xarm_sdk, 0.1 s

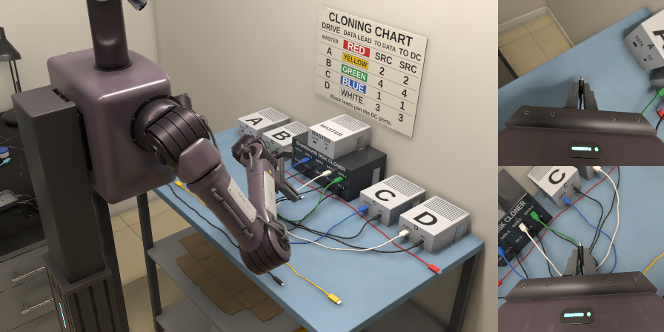R 482 -113 109, 56 -28 -78, -62 -76 -18, 9. L 490 406 61, 44 33 -84, 76 -63 15, 9. Base. Camera -398 -1091 995, 51 69 -52, 80 -60 -1
right.set_servo_cartesian([482.4, -112.9, 109.0, -166.9, -37.0, -47.3])
right.set_gripper_position(73)
left.set_servo_cartesian([490.4, 406.0, 61.0, 169.9, -31.7, 55.7])
left.set_gripper_position(70)
base.move(0.0, 0.0, 0.0)

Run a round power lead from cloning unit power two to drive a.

right.set_servo_cartesian([526.0, -78.4, 118.4, -171.9, -36.1, -34.1])
right.set_gripper_position(0)
left.set_servo_cartesian([536.2, 394.0, 66.9, 173.2, -31.8, 40.3])
left.set_gripper_position(0)
